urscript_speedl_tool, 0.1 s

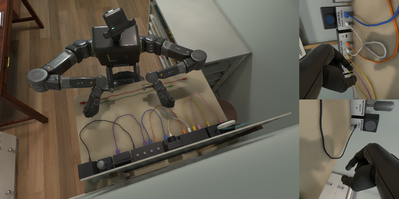R -329 923 334, -73 62 -27, 34 -1 -94, 5, tips 15 33 125, 15 61 125, 6 44 74, -10 40 66, -22 39 60. L 199 922 414, 78 63 -1, 0 2 100, 4, tips 15 -33 124, 15 -61 126, 7 -44 74, -10 -40 66, -22 -39 60. Base. Camera 997, 5 90 43, 100 -6 0

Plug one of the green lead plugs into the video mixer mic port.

speedl(in_tool([0.014, -0.066, 0.005, 0.33, 0.00, 0.25]), a=5) # right
rq_move(243) # right
set_thumb([0.000, 0.000, 0.000]) # right
set_index([0.000, 0.000, 0.000]) # right
set_middle([0.000, 0.000, 0.000]) # right
set_ring([0.000, 0.000, 0.000]) # right
set_little([0.000, 0.000, 0.000]) # right
speedl(in_tool([-0.032, 0.060, 0.063, -0.31, 0.01, -0.22]), a=5) # left
rq_move(244) # left
set_thumb([0.000, 0.000, 0.000]) # left
set_index([0.000, 0.000, 0.000]) # left
set_middle([0.000, 0.000, 0.000]) # left
set_ring([0.000, 0.000, 0.000]) # left
set_little([0.000, 0.000, 0.000]) # left
set_base([0.000, 0.000, 0.00])
